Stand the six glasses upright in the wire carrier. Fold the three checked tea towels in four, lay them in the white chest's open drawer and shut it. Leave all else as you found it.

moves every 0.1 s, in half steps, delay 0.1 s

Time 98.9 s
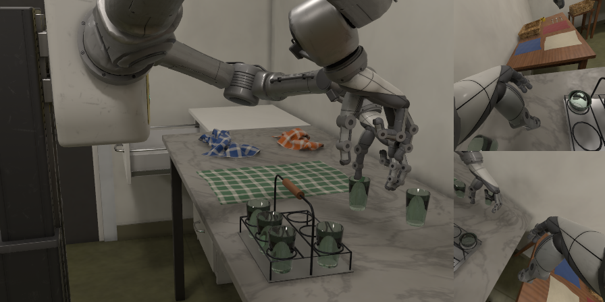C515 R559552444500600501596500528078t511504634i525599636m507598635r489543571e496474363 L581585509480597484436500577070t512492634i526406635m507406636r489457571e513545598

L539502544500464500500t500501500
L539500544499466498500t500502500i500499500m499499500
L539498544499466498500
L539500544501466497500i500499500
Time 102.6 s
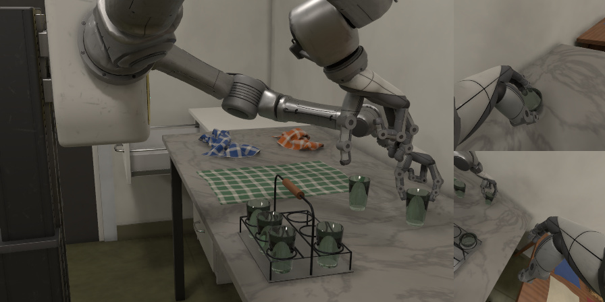C515 R559552444500600501596500528078t511504634i525599636m507598635r489543571e496474363 L620608546499597474400500507048t514480634i525416636m507416635r489457568e512553591

Lt501483497r500499497
L496494502t501483497i499510499r500499497
L496474500t501483497m500508498r500499497
L493454499t501483497
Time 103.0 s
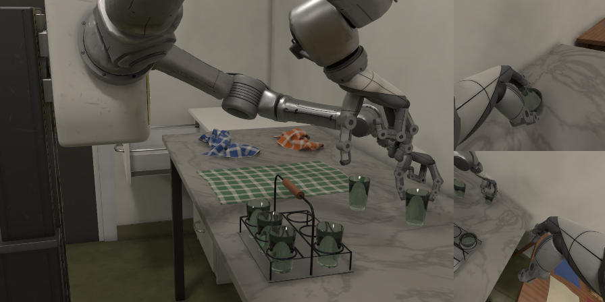C515 R559552444500600501596500528078t511504634i525599636m507598635r489543571e496474363 L620608546499597474400500507048t513481634i526417635m507417635r489456564e512553591

L477446493500508500500t501483497r500499498
L459448481500516500500t501483497
L440462472500524500500t501483497r500499499
L428476464499530503500t501483497r500499499e486496537
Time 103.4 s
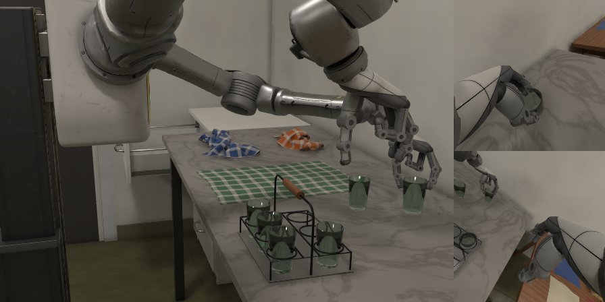C515 R559552444499600501596500528078t511504634i525599636m507598635r489543571e496474363 L616598544498597475401501512048t513481634i526417636m507417635r489455561e511551596

L422484462499532503500t500483497e484498533
L424484461498532501500t500483497e486498528
L424486461498532501500t500483497
L424486461499532503500t500483497
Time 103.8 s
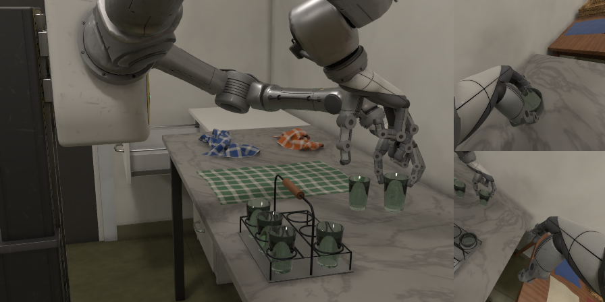C515 R559552444500600501596500528078t511504634i525599636m507598635r489543571e496474363 L601594535492597476406501534048t513481634i526417636m507417635r489454560e506551604

L422484460499532503500t500483497
L422484460499532503500t500483497
L422486460499532503500t500483497
L422486462499532503500t500483497
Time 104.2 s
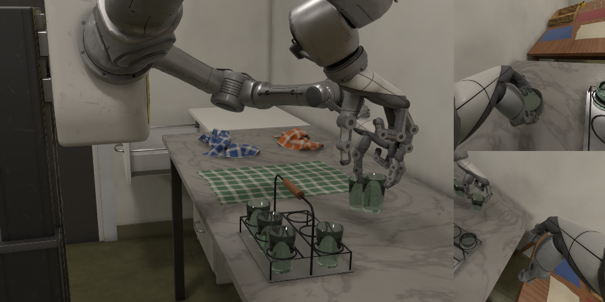C515 R559552444499600501596500528078t511504634i525599636m507598635r489543571e496474363 L587592528487597478414500552048t513481634i526417636m507417635r489454560e503551609

L422486462498530501500t500483497
L420488461498528501500t500483497
L417496464501520502500t500483497
L417502469501512502500t500483497
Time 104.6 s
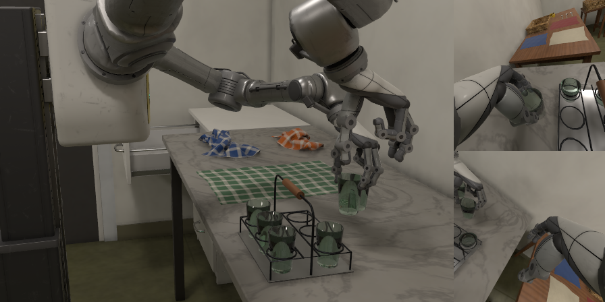C515 R559552444499600501596500528078t511504634i525599636m507598635r489543571e496474363 L569589518482597482429501571048t513481634i526417636m507417635r489454560e502551611

L421508473499508503500t500483497
L429510478498506501500t500483497
L450518485t500483497
L472522490t500483497
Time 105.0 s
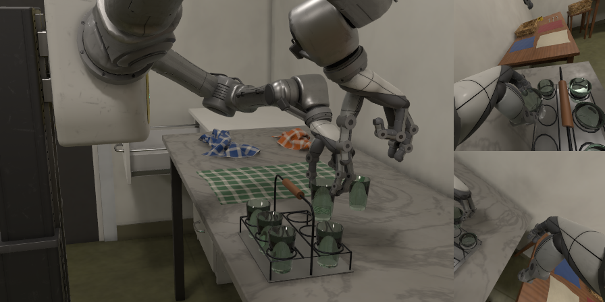C515 R559552444500600501596500528078t511504634i525599636m507598635r489543571e496474363 L553591512481597483434500575048t513481634i526417636m507417635r489454560e498556613

L487516495t500483497
L496504500500502500500t500483497
Lt500483497
Lt500483497
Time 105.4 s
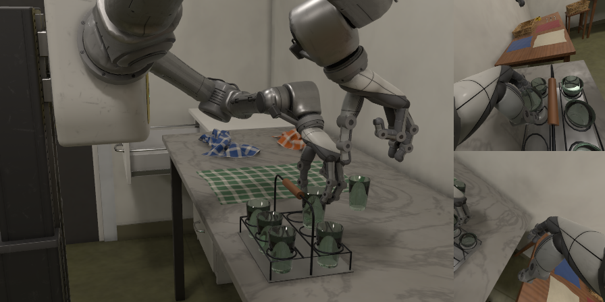C515 R559552444500600501596500528078t511504634i525599636m507598635r489543571e496474363 L550594511480597483435500576048t513481634i526417636m507417635r489454560e496559612

Lt500483497
L496500502t500483497
L498504501t500483497
L498508501t500483497
L498510501t500483497
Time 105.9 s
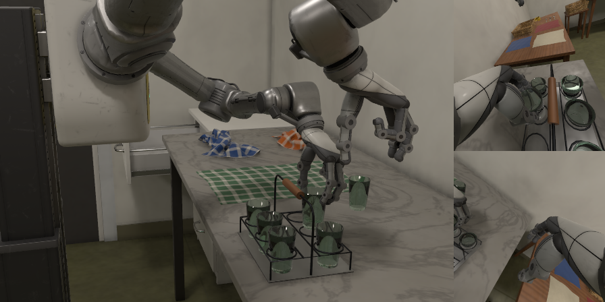C515 R559552444500600501596500528078t511504634i525599636m507598635r489543571e496474363 L550595511480597483435500576048t513481634i526417636m507417635r489454560e496559612

L497510503t500483497
L497510503t500483497
L496510502t500483497
L498508501t500483497
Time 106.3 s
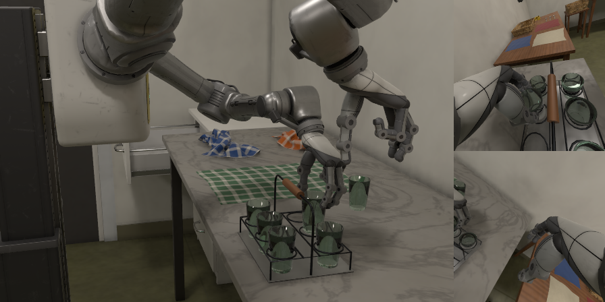C515 R559552444500600501596500528078t511504634i525599636m507598635r489543571e496474363 L550597511480597483435500576048t513481634i526417636m507417635r489454560e495560612

L498508501t500483497
L496510502t500483497
L496510502t500483497
L499508503t500483497
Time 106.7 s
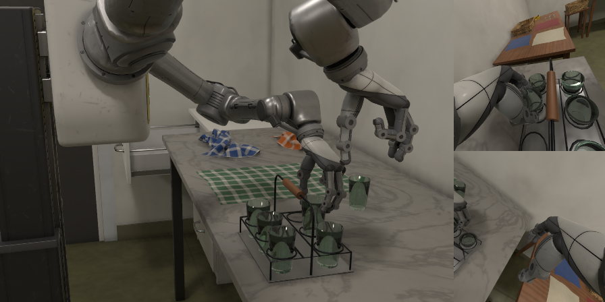C515 R559552444500600501596500528078t511504634i525599636m507598635r489543571e496474363 L550600511480597483435500576048t513481634i526417636m507417635r489454560e494561611

L499508503t499483497
L496510502t499483497
L496510502t499483497
L498510501t499483497
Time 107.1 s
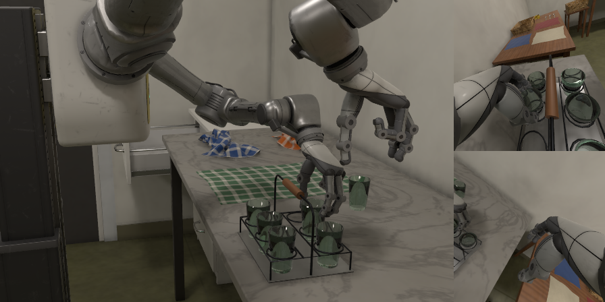C515 R559552444500600501596500528078t511504634i525599636m507598635r489543571e496474363 L550602511480597483435500576048t513481634i526417636m507417635r489454560e493562611

L498508501t499483497
L496508502t499483497
L496510502t499483497
L498510501t499483497m500508499
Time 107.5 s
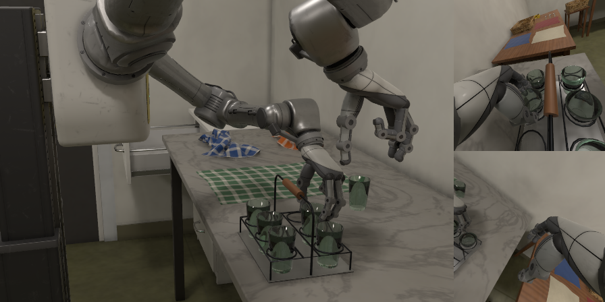C515 R559552444500600501596500528078t511504634i525599636m507598635r489543571e496474363 L550605511480597483435500576048t513481634i526417636m507417635r489454560e492563611

L498508501t499483497
L496508502t499483497
L496506502t499483497
L498502501t499483497
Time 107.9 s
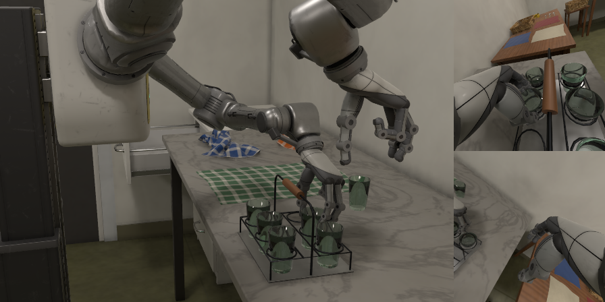C515 R559552444500600501596500528078t511504634i525599636m507598635r489543571e496474363 L550607511480597483435500576048t513481634i526417636m507417636r489454560e492565611

L499502503t499483497
Lt499483497
L498498501t499483497
L498498501t499483497
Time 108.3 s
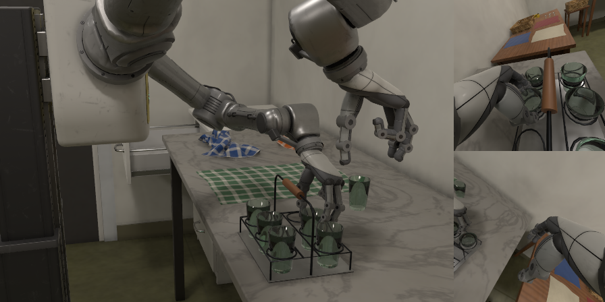C515 R559552444500600501596500528078t511504634i525599636m507598635r489543571e496474363 L550607511480597483435500576048t513481634i526417636m507417636r489454560e492565610

Lt499483497
Lt499483497
Lt499483497
Lt499483497
Lt499484497i500508498m500507498
Lt500493499i500504499m500503499
Lt500501500i499500500m500500501
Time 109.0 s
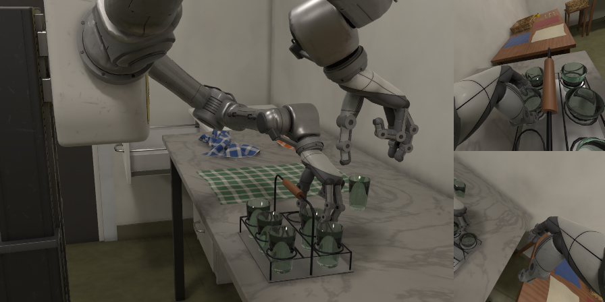C515 R559552444500600501596500528078t511504634i525599636m507598635r489543571e496474363 L550607511480597483435500576048t513481634i526417635m507417635r489454560e492565610

Li499499500m500499500
Li500499500m500499500
Lt500501500i500499500m500499499
Li500498500m500498500
Lt499504500i500495500m500495500r500501502
Li500496500m500496500r500501505
